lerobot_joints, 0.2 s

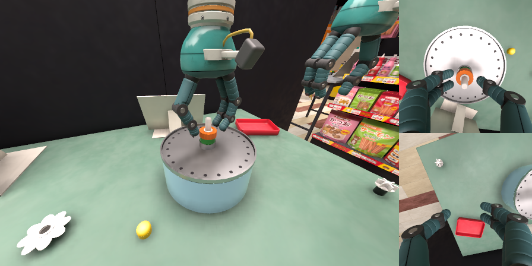R joints 72 87 -49 114 96 -92 -44, 420 -330 194, 0 0 -100, 0 100 0, 55, tips 0 -36 146, 12 35 147, -12 35 147. L joints 104 24 -79 90 -88 84 -162, 417 -74 136, 0 0 -100, -35 94 0, 41, tips 0 29 145, 12 -29 146, -12 -29 146. Torso joints 460. Base. Head -11 30. Camera 196 -17 250, 85 -16 -50, -19 -98 0
{"right_j1.pos": 71.9, "right_j2.pos": 86.5, "right_j3.pos": -49.1, "right_j4.pos": 114.5, "right_j5.pos": 96.4, "right_j6.pos": -92.0, "right_j7.pos": -43.9, "right_grip.pos": 43, "right_thumb_x.pos": 0.0, "right_thumb_y.pos": -36.4, "right_thumb_z.pos": 145.6, "right_index_x.pos": 11.5, "right_index_y.pos": 35.3, "right_index_z.pos": 146.8, "right_middle_x.pos": -11.5, "right_middle_y.pos": 35.4, "right_middle_z.pos": 146.6, "left_j1.pos": 104.4, "left_j2.pos": 24.4, "left_j3.pos": -79.4, "left_j4.pos": 90.2, "left_j5.pos": -88.4, "left_j6.pos": 83.7, "left_j7.pos": -162.3, "left_grip.pos": 33, "left_thumb_x.pos": 0.0, "left_thumb_y.pos": 29.1, "left_thumb_z.pos": 145.0, "left_index_x.pos": 11.5, "left_index_y.pos": -29.2, "left_index_z.pos": 146.2, "left_middle_x.pos": -11.5, "left_middle_y.pos": -29.2, "left_middle_z.pos": 146.3, "t1.pos": 459.6, "forward.pos": 0.0, "left.pos": 0.0, "turn_left.pos": 0.0, "pan.pos": -10.7, "tilt.pos": 30.1}

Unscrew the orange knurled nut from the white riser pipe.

{"right_j1.pos": 71.9, "right_j2.pos": 86.5, "right_j3.pos": -49.1, "right_j4.pos": 114.5, "right_j5.pos": 96.4, "right_j6.pos": -92.0, "right_j7.pos": -43.9, "right_grip.pos": 44, "right_thumb_x.pos": 0.0, "right_thumb_y.pos": -36.6, "right_thumb_z.pos": 145.6, "right_index_x.pos": 11.5, "right_index_y.pos": 35.7, "right_index_z.pos": 147.0, "right_middle_x.pos": -11.5, "right_middle_y.pos": 35.1, "right_middle_z.pos": 146.6, "left_j1.pos": 103.8, "left_j2.pos": 24.2, "left_j3.pos": -79.9, "left_j4.pos": 90.1, "left_j5.pos": -89.1, "left_j6.pos": 83.1, "left_j7.pos": -162.2, "left_grip.pos": 33, "left_thumb_x.pos": 0.0, "left_thumb_y.pos": 30.6, "left_thumb_z.pos": 145.2, "left_index_x.pos": 11.5, "left_index_y.pos": -28.9, "left_index_z.pos": 146.4, "left_middle_x.pos": -11.5, "left_middle_y.pos": -28.9, "left_middle_z.pos": 146.4, "t1.pos": 459.7, "forward.pos": 0.0, "left.pos": -0.2, "turn_left.pos": 0.0, "pan.pos": -10.5, "tilt.pos": 30.0}
